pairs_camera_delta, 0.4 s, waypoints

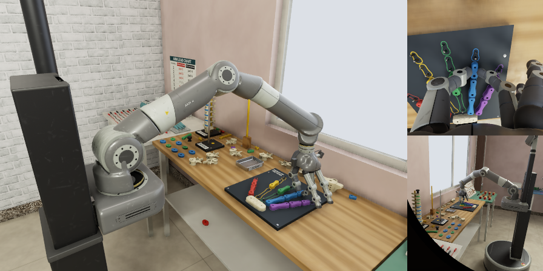R 404 224 1073, 2 94 33, 43 29 -86, 9, tips 0 -18 176, 30 113 166, 0 14 178, -30 113 166. Base. Camera 644, 0 -93 -37

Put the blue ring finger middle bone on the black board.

position x=+0 y=+1 z=+0 rotation rx=+0.0 ry=+0.0 rz=-0.1 grip=-3 thumb thumb_x=+0 thumb_y=+1 thumb_z=+0 middle middle_x=+0 middle_y=-1 middle_z=+0 ring ring_x=+0 ring_y=+0 ring_z=+0
